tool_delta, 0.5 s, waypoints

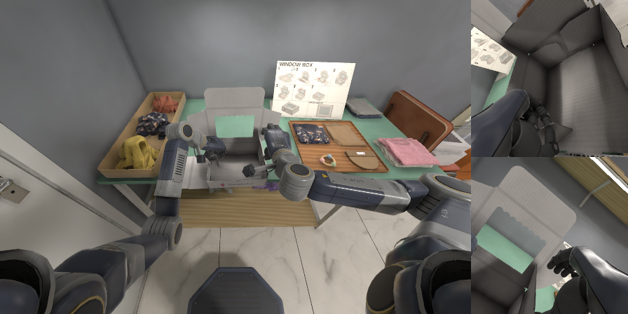R 107 404 414, -4 79 61, -4 -61 79, 72, tips 15 3 124, 21 90 125, 4 90 125, -13 91 122, -27 92 108. L -83 541 466, -6 99 12, -88 1 -47, 0, tips 18 -38 106, 20 -50 107, 6 -45 62, -10 -43 56, -22 -42 51. Base. Head 0 49. Camera 586, 0 75 66, 100 0 0

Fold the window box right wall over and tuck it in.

R525483533516496502499t501500501i500501500m500500500r500500500l500500500 L501500506500501500501t500485492i503515489m500500500r500501500l500500500
